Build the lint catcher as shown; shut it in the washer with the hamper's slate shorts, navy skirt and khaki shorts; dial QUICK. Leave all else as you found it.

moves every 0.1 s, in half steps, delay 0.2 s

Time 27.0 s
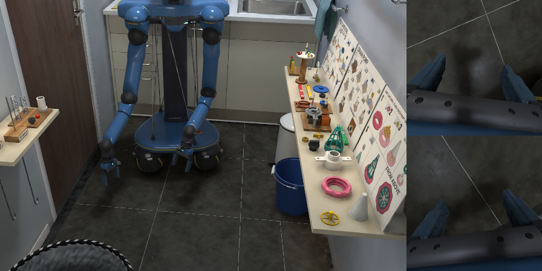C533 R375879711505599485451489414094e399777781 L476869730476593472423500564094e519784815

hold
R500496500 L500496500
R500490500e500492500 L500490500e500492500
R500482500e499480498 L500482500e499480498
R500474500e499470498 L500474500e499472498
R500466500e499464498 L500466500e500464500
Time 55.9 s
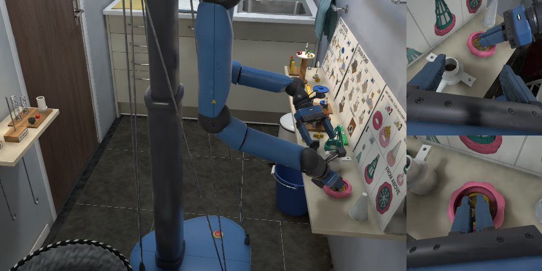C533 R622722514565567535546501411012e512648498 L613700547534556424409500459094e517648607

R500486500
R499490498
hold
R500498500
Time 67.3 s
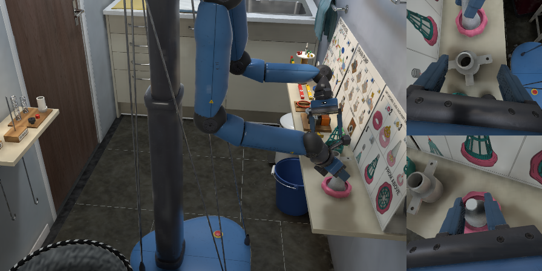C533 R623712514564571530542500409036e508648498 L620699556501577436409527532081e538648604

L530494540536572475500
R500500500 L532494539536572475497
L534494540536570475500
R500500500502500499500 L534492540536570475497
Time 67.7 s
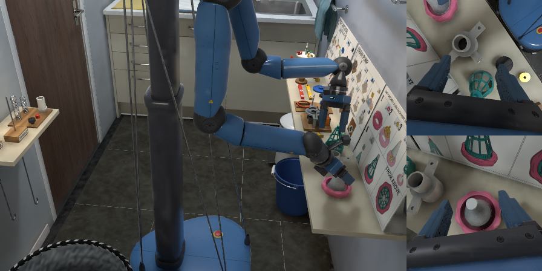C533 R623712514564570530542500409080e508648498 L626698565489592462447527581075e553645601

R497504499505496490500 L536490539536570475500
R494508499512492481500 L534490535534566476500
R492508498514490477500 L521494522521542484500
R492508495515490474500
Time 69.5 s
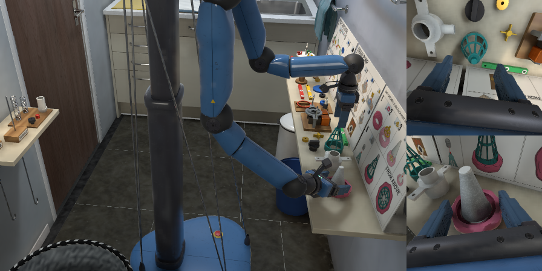C533 R620719513579534551555500416080e514648498 L636696575500600500513500599072e559642596

L497550499
L497556499
L500550500
L500546500
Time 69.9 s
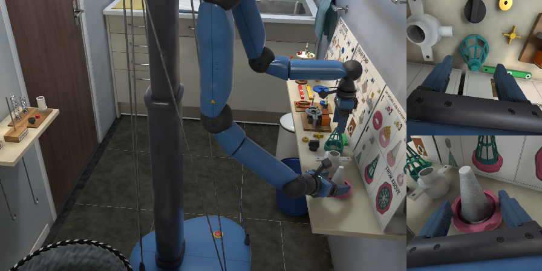C533 R620719513579534551555500416080e514648498 L636703575500600500513500599072e559642596

L500540500500500500460
L500524500500500500460
L500508500499500498460
L500500500499500498460
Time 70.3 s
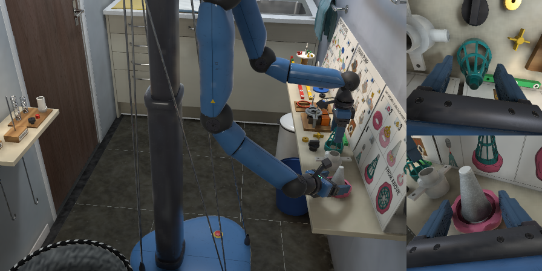C533 R620719513579534551555500416080e513648498 L636713575499600500513500599071e560642596

L500498500500500500460
L500498500500500500490
L500494500500500500490
L500464500500500500490
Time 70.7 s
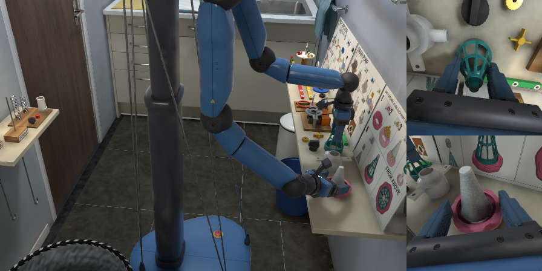C533 R620719513579534551555500416080e513648498 L636713575500600500513500599047e560642596

L500432500
L499418498
L499418498
L499420498501498502500
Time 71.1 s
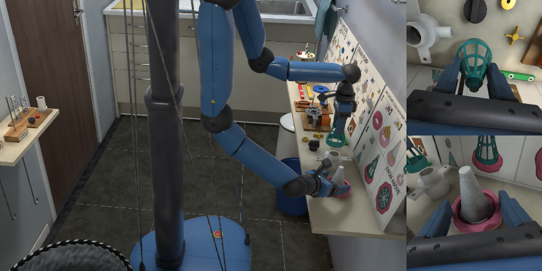C533 R620719513579534551555500416080e514648498 L636703575501600499513501599047e559642597

L499426491501492502500
L492446465501468502500
L484470437500444500500
L479488418500426500500
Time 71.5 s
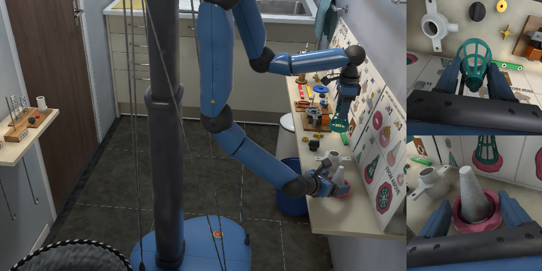C533 R620719513579534551555500416080e514648498 L635686573500600500507500600047e560642596

L479496407500416500500
L476500402498412501500
L477500403497410499500
L477500403499410498500
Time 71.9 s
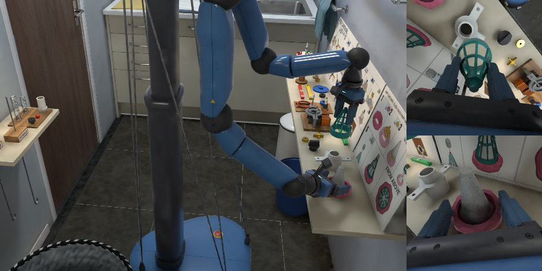C533 R620719513579534551555500416080e514648498 L631684557500600501458499591047e560641590

L477500403500410500500
L477500403498410501500
L478500405497412499500
L478504412499418498500
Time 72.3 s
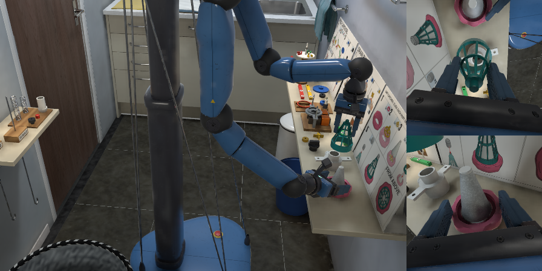C533 R620719513579534551554500416080e513648498 L625684533500600501407500536047e562638581

L480512423500428500500
L488528451498452501500
L496546479497478499500
L500556496
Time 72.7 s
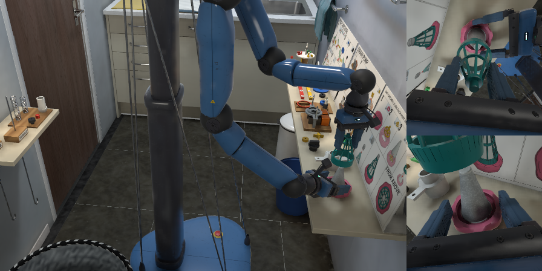C533 R620719513579534551554500416080e513648498 L621686514500600501402500479047e564634571

L500560500
L500562500500500500500
L500556500
L500534500
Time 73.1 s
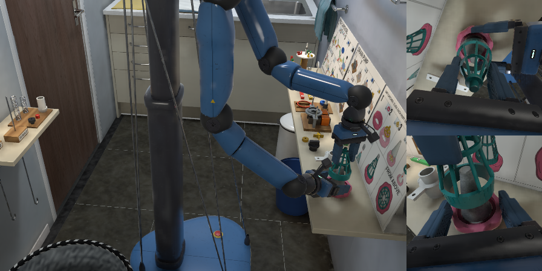C533 R620719513579534551555500416080e513648498 L620699513500600500403500474047e564633569

hold
hold
hold
L502502499
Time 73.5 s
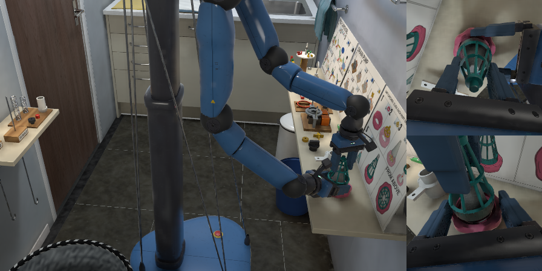C533 R620719513579534551555500416080e513648498 L620705513500600500404500474047e565632568

L502504496
L502506496
L501508497
L500508500
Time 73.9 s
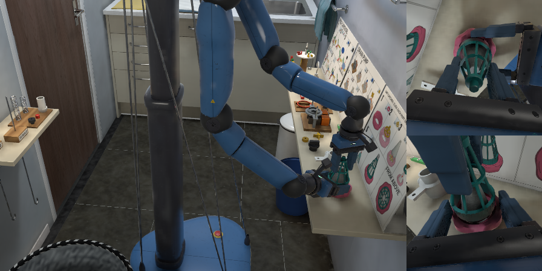C533 R620719513579534551555500416080e513648498 L621706513500600500404500474047e565632568

L500508500
R498504501 L500508500
R500508500 L500508500500506500500
R500510500 L500506500500542500500
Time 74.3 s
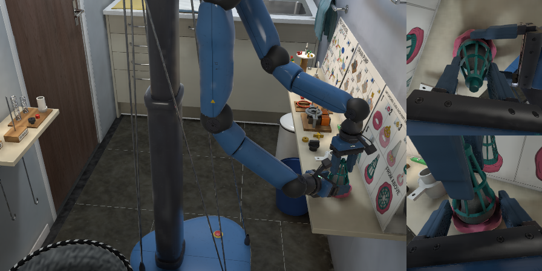C533 R620719513579534551555500416080e513648498 L621708513500600500404500474047e566631568

R498512501 L502502499500582500500
L502502499500598500500
L502502499500600500500
L502502499500602500500
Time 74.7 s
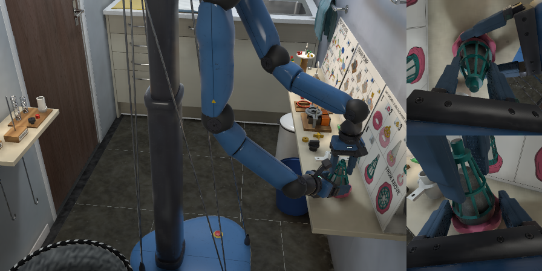C533 R620719513579533552555500416080e515648498 L620709513500600500401500515047e566631567

L504502500500602500500
L504502500500600500500
L503502498500600500500
L503502498500602500500
